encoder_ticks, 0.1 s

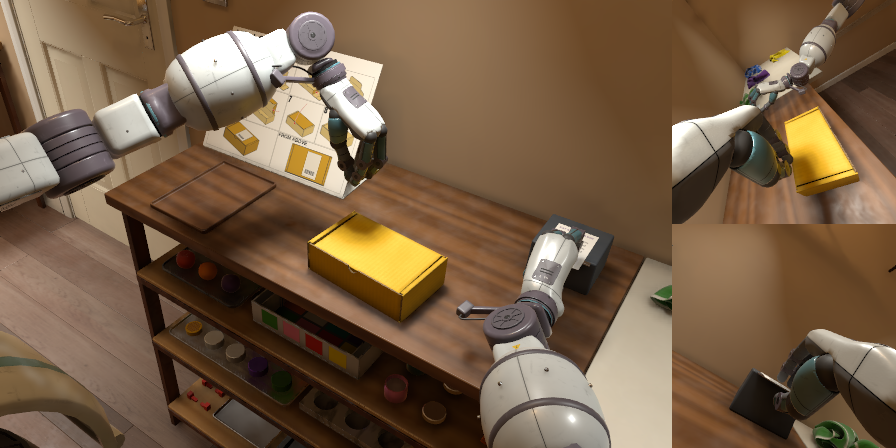R joints 78 47 -69 81 -50 -35 118, 987 -327 918, 84 0 -54, 54 0 84, 19, tips 22 38 153, 30 77 154, 6 77 154. L joints 97 19 -51 61 87 -86 -52, 881 42 1012, -1 0 -100, -7 100 1, 0, tips 21 -50 153, 30 -64 155, 6 -63 154. Torso joints 447. Base. Camera 56 -507 1624, 66 47 -59, 59 -81 1
2940,2586,1266,2964,1483,1652,3394,19,22,38,153,30,77,154,6,77,154,3155,2269,1473,2743,3040,1067,1457,0,21,-50,153,30,-64,155,6,-63,154,447,0,0,2048

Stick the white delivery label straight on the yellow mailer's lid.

2941,2584,1266,2962,1483,1652,3393,13,22,41,153,30,73,154,6,72,154,3155,2270,1473,2743,3040,1067,1457,0,21,-52,152,30,-62,154,6,-63,154,447,0,0,2048
